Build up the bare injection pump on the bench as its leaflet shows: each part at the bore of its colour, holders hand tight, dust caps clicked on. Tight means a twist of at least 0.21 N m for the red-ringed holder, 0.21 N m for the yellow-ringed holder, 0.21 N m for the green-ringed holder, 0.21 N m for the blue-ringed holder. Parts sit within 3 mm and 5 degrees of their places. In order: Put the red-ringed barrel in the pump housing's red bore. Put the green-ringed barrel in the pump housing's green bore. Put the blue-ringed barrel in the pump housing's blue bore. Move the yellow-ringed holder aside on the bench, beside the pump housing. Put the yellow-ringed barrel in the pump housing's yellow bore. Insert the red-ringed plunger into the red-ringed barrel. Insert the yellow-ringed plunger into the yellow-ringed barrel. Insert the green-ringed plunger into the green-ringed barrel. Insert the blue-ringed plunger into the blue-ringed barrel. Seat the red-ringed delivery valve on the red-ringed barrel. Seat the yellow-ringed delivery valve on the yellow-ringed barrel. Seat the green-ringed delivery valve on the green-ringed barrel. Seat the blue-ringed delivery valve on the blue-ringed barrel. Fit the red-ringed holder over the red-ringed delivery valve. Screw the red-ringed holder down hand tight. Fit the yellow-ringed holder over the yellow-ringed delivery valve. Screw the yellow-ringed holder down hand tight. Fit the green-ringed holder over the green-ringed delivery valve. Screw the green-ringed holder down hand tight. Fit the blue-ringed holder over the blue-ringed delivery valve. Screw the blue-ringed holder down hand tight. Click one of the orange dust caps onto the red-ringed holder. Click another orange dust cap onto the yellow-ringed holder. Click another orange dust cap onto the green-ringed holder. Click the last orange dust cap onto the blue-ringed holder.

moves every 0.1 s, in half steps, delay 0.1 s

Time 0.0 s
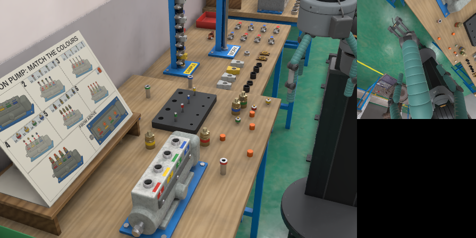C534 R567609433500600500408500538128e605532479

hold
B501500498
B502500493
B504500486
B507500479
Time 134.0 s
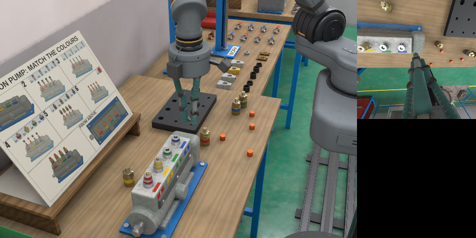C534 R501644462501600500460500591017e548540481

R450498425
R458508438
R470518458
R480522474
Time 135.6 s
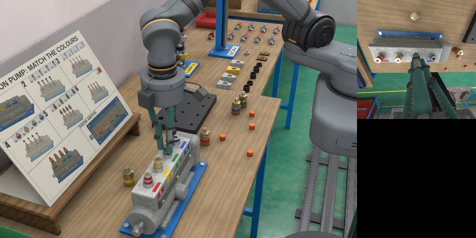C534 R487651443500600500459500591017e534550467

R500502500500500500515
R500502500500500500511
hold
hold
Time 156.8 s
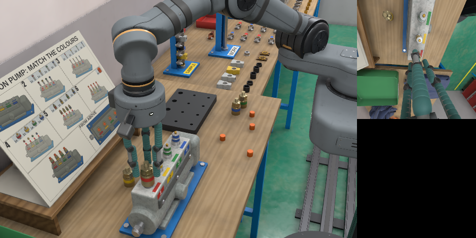C534 R477646417500600500576500565037e525560449

R500500500500390500500
R500500500500390500500
R500500500500390500500
R500500500500390500500e500500500
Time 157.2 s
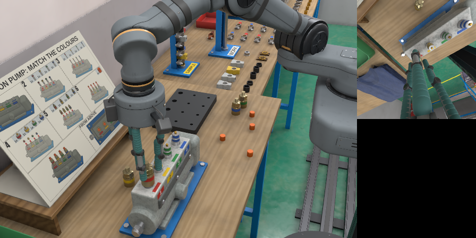C534 R477646417500600500503500600037e525558449

R500500500500390500500
R499500502500390500500
R500500500500388500500
R500500500502390501500
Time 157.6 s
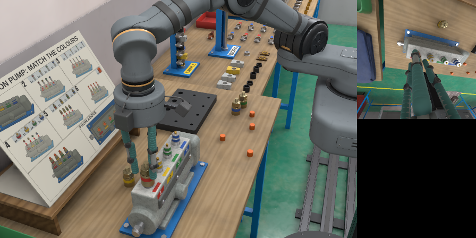C534 R477646417500600500436500577037e525558449

R500500500500390500500
R501500498500390500500
R500500500500390500500e500502500
R500500500500390500500
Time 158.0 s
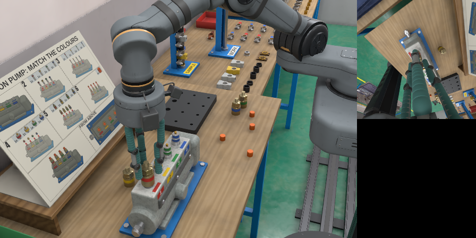C534 R477646417500600500400500504037e525557448

R499500502500388500500
R500500500500398500500
R500500500502416501500
R500500500501444503500
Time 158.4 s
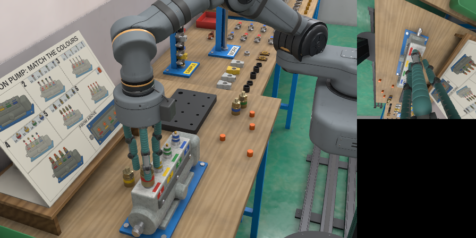C534 R477646417500600500433500426037e525556448

R500500500500476500500
hold
R500500500500500500500
R500500500500500500481
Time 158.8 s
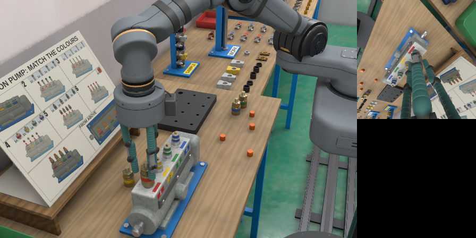C534 R477646417500600500448500415037e525556448

hold
hold
hold
hold
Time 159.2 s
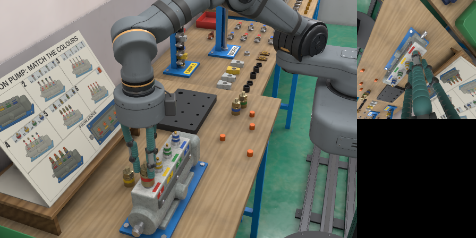C534 R477646417500600500448500415027e525556448

hold
hold
hold
R502500501500526500500
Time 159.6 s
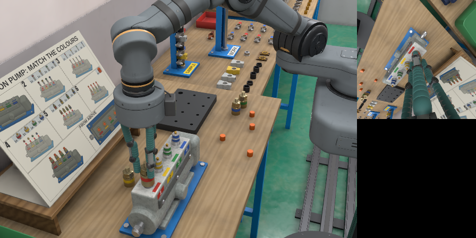C534 R477646417500600500448500415026e525556448

R502500501500570500500
R502500501500600500500
R502500501500610500500e499508502
R502500501500610500500
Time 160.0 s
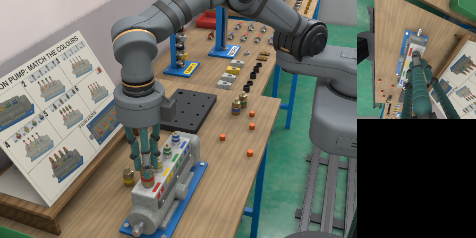C534 R477646417500600500416500445026e525556448

R502500501500610500500
R502500501500610500500
R502500501498612499500
R502500501498612499500
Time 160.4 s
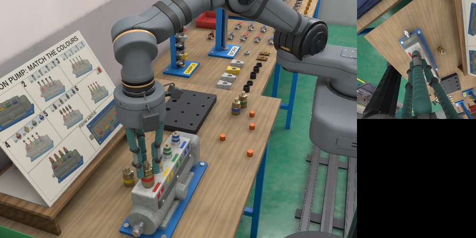C534 R477646417500600500403500524026e525557448

R502500501500610500500e501510503
R502500501500610500500
R502500501498610499500
R502500501498610499500
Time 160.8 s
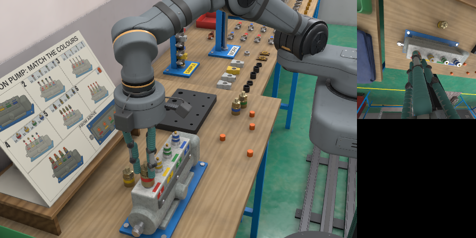C534 R477646417500600500462500593026e525558449

R502500501498612499500
R502500501498612499500
R502500501500612500500e501510503
R502500501501610498500
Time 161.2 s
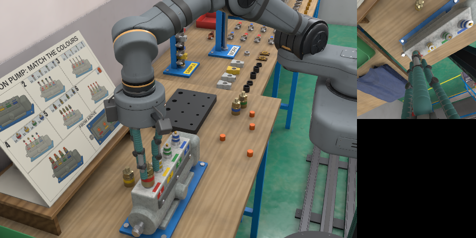C534 R477646417499600500534500594026e525559449

R502500501498610499500
R502500501500610500500
R502500501500610500500
R502500501500610500500
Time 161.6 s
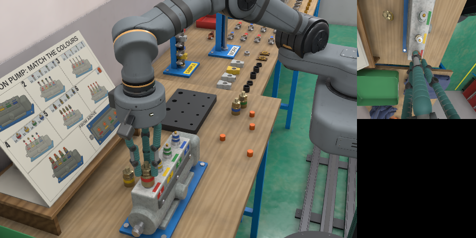C534 R477646417499600500592501539026e525561449

R502500501500612500500e498512499
R502500501500612500500
R502500501498610499500
R502500501498602499500
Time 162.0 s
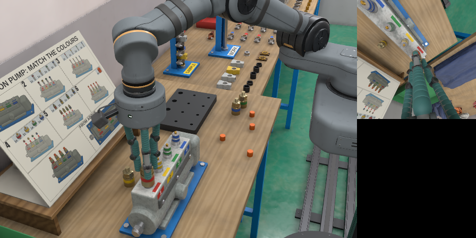C534 R477646417499600500586501449026e525563450

R502500501500590500500
R502500501501564498500
R502500501501530498500
hold
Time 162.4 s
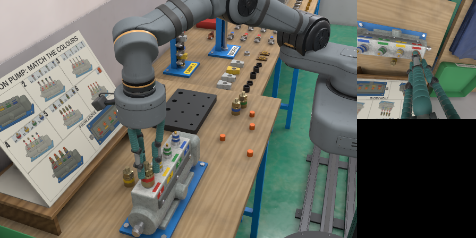C534 R477646417499600500547500412026e525563450

hold
R502500501500500500515
R502500501500500500511
hold
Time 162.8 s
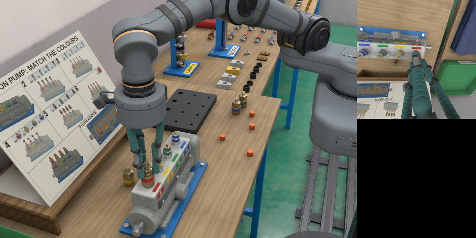C534 R477646417499600500544500410030e526563450

hold
R498500499500490500500
R498500499500452500500
R500500500500412500500
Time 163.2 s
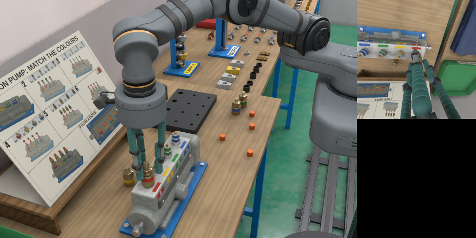C534 R477646417499600500550500413037e525563450

R500498500500394500500e498500499
R500500500500390500500
R500500500500388500500
R500500500500388500500
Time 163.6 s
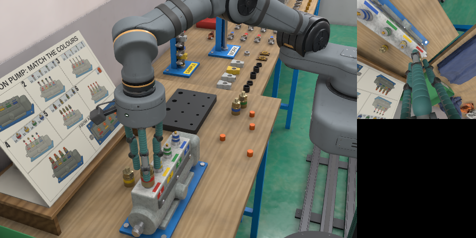C534 R477646417500600500593500464037e525563450

R500500500500388500500
R499500502500390500500
R500500500500390500500
R500500500500390500500
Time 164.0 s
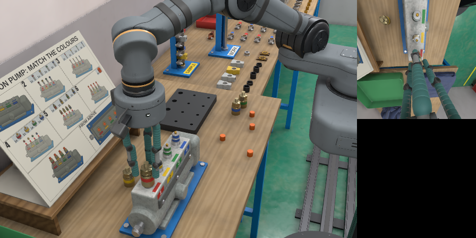C534 R477646417500600500589500545037e525560449

R500500500500390500500
R500500500500390500500
R500500500500388500500
R500500500500388500500e500500500
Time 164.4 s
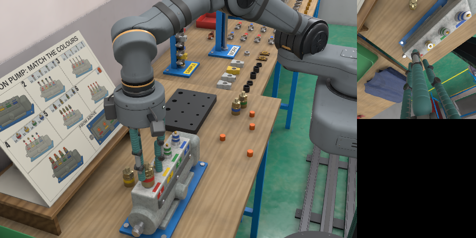C534 R477646417500600500527500596037e525559449

R500500500500390500500
R500500500500390500500
R500500500500390500500
R500500500500390500500
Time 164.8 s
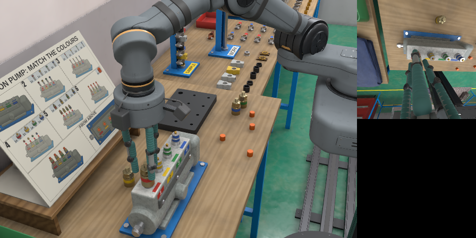C534 R477646417500600500447500585037e525558449

R499500502500388500500
R500500500500388500500
R500500500500390500500e502500501
R500500500502390501500
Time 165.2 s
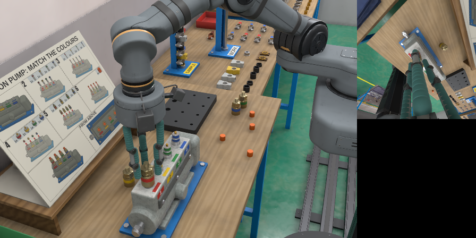C534 R477646417500600500400500507037e525557448

R500500500502390501500
R500500500500392500500
R500500500500408500500
R500500500500428500500
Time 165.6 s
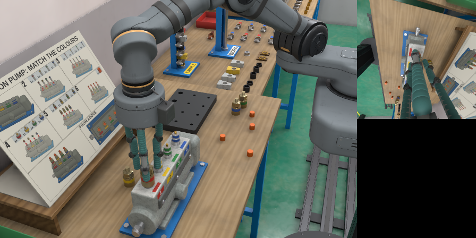C534 R477646417500600500425500433037e525556448

R500500500500460500500
R500500500500486500500
hold
R500500500500502500481
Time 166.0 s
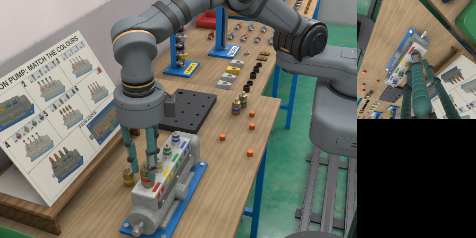C534 R477646417500600500445500417037e525556448

hold
hold
hold
hold
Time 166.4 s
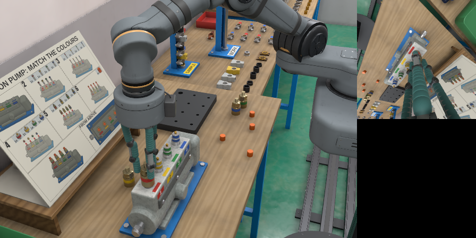C534 R477646417500600500444500417027e525556448

hold
hold
hold
hold
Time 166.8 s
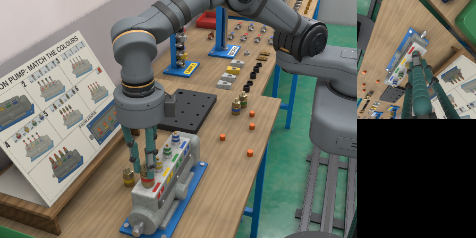C534 R477646417500600500444500417026e525556448

hold
R500500500500506500500
R500500500500546500500
R500500500500588500500e502508505
R500500500500608500500
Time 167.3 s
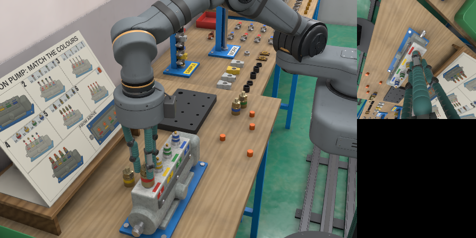C534 R477646417500600500433500425026e525556447

R500500500500610500500
R500500500500610500500
R499500502500610500500
R499500502500610500500
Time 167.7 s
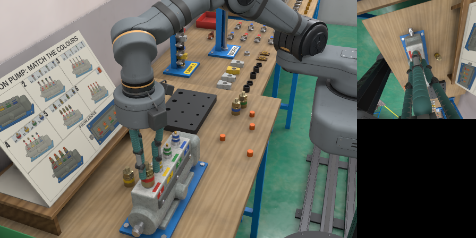C534 R477646417500600500400500497026e525557448

R499500502500612500500
R499500502500612500500e501508504
R501500503500610500500
R501500503500610500500
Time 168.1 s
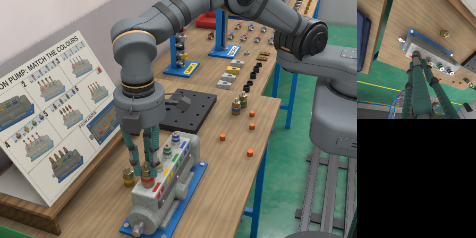C534 R477646416500600500431500572026e525558448

R501500503500612500500
R501500503500612500500
R501500503500612500500e501506503
R501500503500612500500
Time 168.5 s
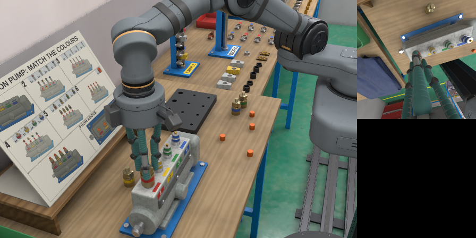C534 R477646416500600500517500599026e525559449

R501500503500610500500
R501500503500610500500
R502500501500612500500e501514503
R502500501500610500500
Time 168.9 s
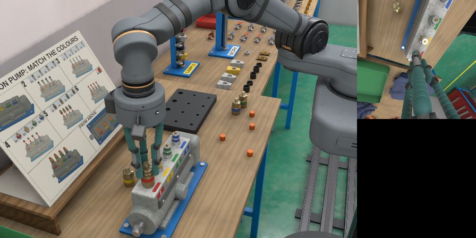C534 R477646417500600500584500554026e525561449

R502500501500610500500
R502500501500610500500
R502500501498612499500
R502500501498612499500
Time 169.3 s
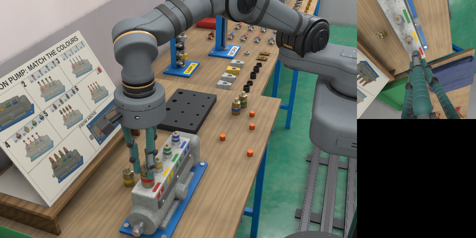C534 R477646417499600500599501485026e525562450

R502500501500608500500
R502500501501592498500
R502500501498570499500
R502498501500540500500
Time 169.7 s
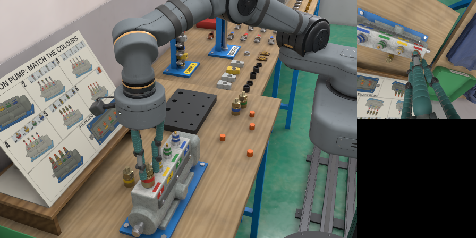C534 R477646417499600500560501420026e525563450

hold
hold
hold
R502498501501500498515
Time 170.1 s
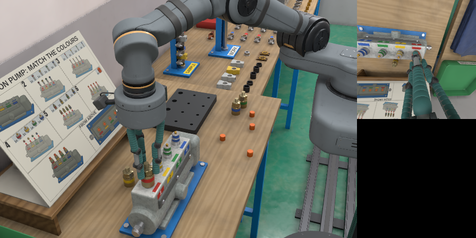C534 R477646417499600500545501411026e526563450

R502498501500500500511
hold
R500500500
R498502499501474498500
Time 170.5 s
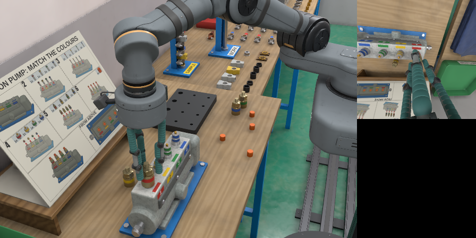C534 R477646417499600500545500410037e526563450

R498502499501430498500e498500499
R500500500500400500500
R502498501500392500500
R500500500500390500500
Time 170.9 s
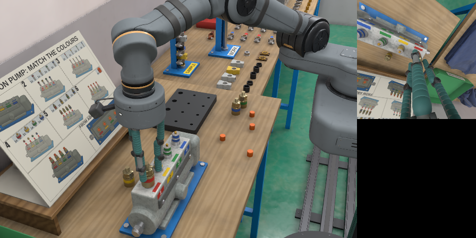C534 R477646417500600500585500447037e525562450

R498500499500388500500
R500500500500388500500
R500500500500390500500e500500500
R500500500500390500500
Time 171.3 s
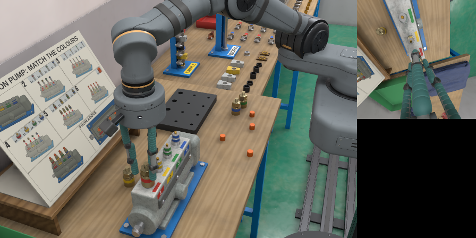C534 R477646417500600500596500526037e525561449

R500500500500388500500
R500500500500390500500
R500500500500390500500
R500500500500390500500
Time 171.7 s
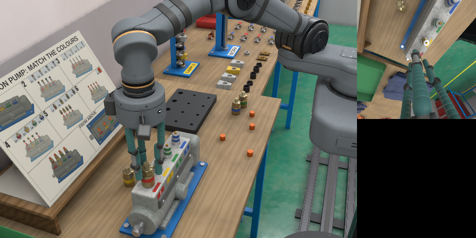C534 R477646417500600500546500589037e525559449

R500500500500388500500
R500500500500388500500
R500500500500390500500
R500500500500390500500e498502499
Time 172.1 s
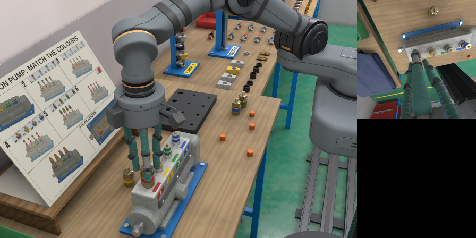C534 R477646417500600500465500594037e525558448

R500500500500390500500
R500500500500390500500
R500500500500390500500
R500500500502390501500
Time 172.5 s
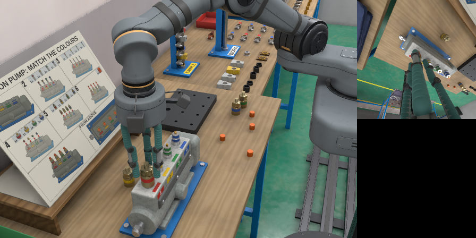C534 R477646417500600500407500537037e525557448

R500500500502390501500
R500500500500390500500
R499500502500390500500
R500500500500398500500e498504499
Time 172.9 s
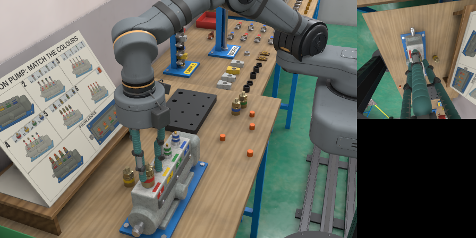C534 R477646417500600500406500466037e525556448

R501500498500416500500
R500500500502444501500
R500500500502476501500
hold
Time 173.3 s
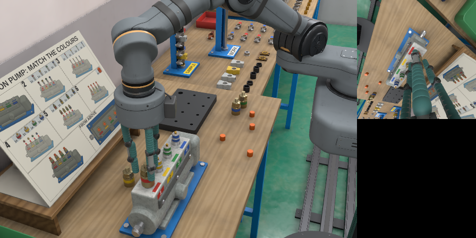C534 R477646417500600500443500418037e525557448

hold
R500500500500500500481
R500500500
hold
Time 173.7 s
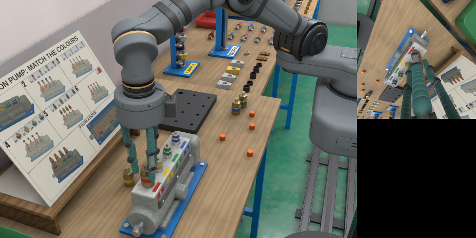C534 R477646417500600501445500416033e525556448

hold
hold
hold
hold
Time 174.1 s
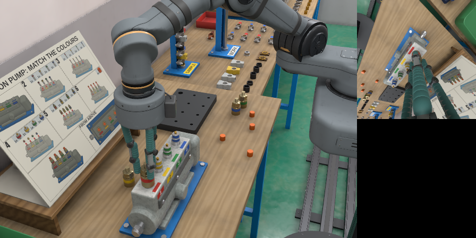C534 R477646417500600500445500416026e525556448

hold
R502500501500526500500
R502500501500570500500
R502500501498600499500
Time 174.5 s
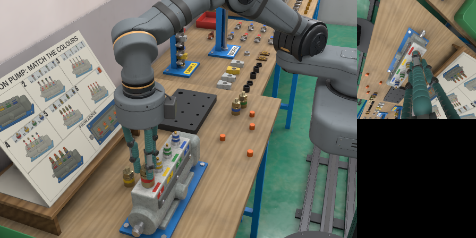C534 R477646417500600501427500432026e525556448

R501500503498610499500
R502500501500612500500
R502500501500612500500e499510502
R502500501498612499500
